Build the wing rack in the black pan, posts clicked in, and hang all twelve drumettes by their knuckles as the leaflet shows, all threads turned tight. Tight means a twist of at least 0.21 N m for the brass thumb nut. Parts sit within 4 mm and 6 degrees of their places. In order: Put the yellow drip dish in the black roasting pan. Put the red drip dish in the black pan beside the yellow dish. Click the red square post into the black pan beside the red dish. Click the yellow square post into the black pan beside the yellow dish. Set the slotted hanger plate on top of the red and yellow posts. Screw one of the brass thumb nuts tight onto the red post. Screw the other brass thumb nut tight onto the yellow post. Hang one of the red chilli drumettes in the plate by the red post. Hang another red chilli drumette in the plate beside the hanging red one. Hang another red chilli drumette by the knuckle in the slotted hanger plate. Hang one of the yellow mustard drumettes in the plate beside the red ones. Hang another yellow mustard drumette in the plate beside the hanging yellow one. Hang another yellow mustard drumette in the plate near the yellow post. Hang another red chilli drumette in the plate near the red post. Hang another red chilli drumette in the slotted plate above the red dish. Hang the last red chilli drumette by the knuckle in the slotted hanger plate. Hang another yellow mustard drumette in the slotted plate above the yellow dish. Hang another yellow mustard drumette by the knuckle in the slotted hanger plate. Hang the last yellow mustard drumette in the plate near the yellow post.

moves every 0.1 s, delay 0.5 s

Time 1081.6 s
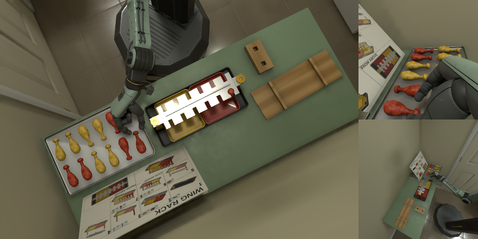C583 R457787274528572437408502462015t519533649i520580650m508553589r487548580e460759410

R500501500t500502500i500497500
R500501500499500500500t500505500i501494500
Rt500505500i501494500
Rt500505500i501493500
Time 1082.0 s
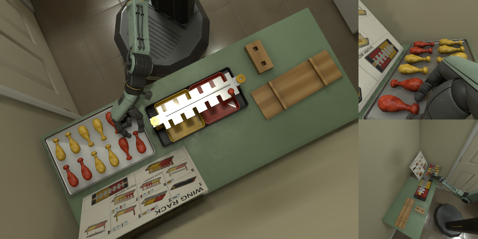C583 R456794272529572437408503461015t519533649i520580650m508553589r487548580e460759409

R500499500501500500500t500500499i500498500
Rt500507498i501492497m500500499r500500499
Rt501515496i502486495m500500496r500500496
Rt502520494i503482493
Ri503483494m500500496r500500496
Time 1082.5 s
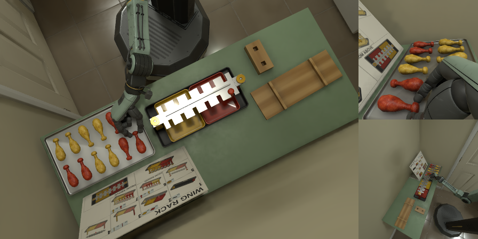C583 R456795272529571436408503461009t520536649i521575651m508553589r487548580e460759409

R500498500t502519494i503482494m500500496r500500497
R500489500m500500496r500500497
R500480500m500500496r500501497
R500476500
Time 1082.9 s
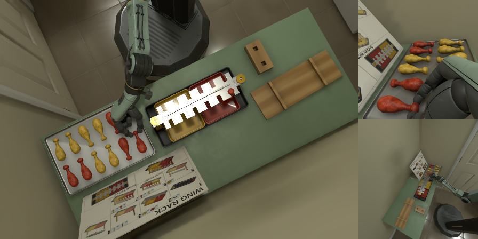C583 R456795272529572437408503461006t519537648i521572650m508553588r487548578e460759409

R500478500m500500496r500501497
R500487500
Rm500500497r500501497
hold
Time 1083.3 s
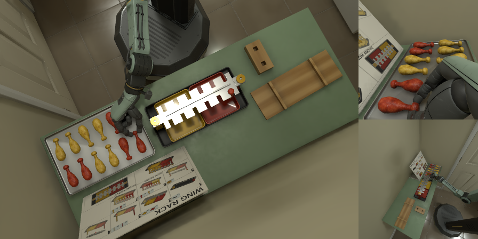C583 R456793272529572437408503462005t519539648i521572650m508553582r487548574e460759409

hold
R500491499499497503500m500501499r500501499
R500481499498492507500
R500471499497487510500
